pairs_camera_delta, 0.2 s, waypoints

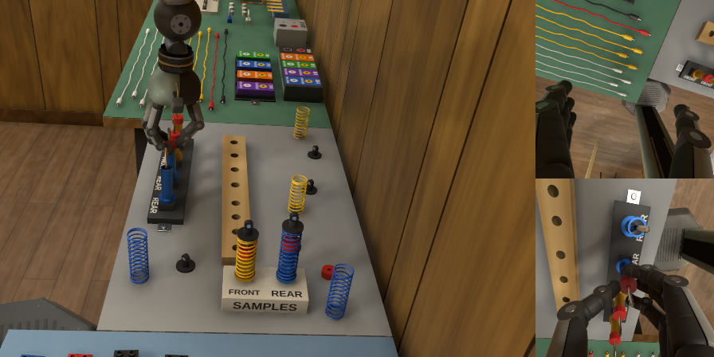R -177 -68 1020, -13 83 54, -95 4 -30, 17, tips 0 -14 143, 23 8 143, 0 21 147, -23 7 144. L -247 -409 1248, -8 83 55, 27 55 -79, 126, tips 0 76 145, 23 -74 147, 0 -74 147, -23 -74 147. Base. Camera 1451, 8 -83 -55

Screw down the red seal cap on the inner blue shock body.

R: position x=+0 y=+1 z=-1 rotation rx=-2.4 ry=+23.7 rz=+15.8 grip=-15 thumb thumb_x=+0 thumb_y=+10 thumb_z=-4 index index_x=+0 index_y=+0 index_z=+0 middle middle_x=+0 middle_y=-17 middle_z=-6 ring ring_x=+0 ring_y=+0 ring_z=+0 | L: position x=+0 y=+0 z=+0 | base forward=+0 left=+0 turn_left=+0.0
